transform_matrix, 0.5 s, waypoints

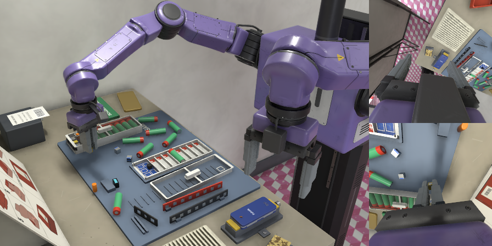R 626 -321 866, 0 0 -100, 96 29 0, 11. L 522 256 1067, 0 0 -100, 27 -96 0, 94. Base. Camera 991 600 1505, -52 -68 -51, -80 61 0
right matrix: -0.288 0.958 -0.001 0.626 0.958 0.288 -0.004 -0.321 -0.004 -0.002 -1.000 0.866; gripper: 0.011
left matrix: 0.962 0.272 -0.003 0.522 0.272 -0.962 -0.001 0.256 -0.003 0.001 -1.000 1.067; gripper: 0.094
base: 0.000 0.000 0.000

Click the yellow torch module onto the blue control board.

right matrix: 0.566 0.824 -0.004 0.584 0.824 -0.566 -0.001 -0.260 -0.003 -0.002 -1.000 0.867; gripper: 0.000
left matrix: 0.964 0.264 0.002 0.522 0.264 -0.964 0.004 0.256 0.003 -0.003 -1.000 1.067
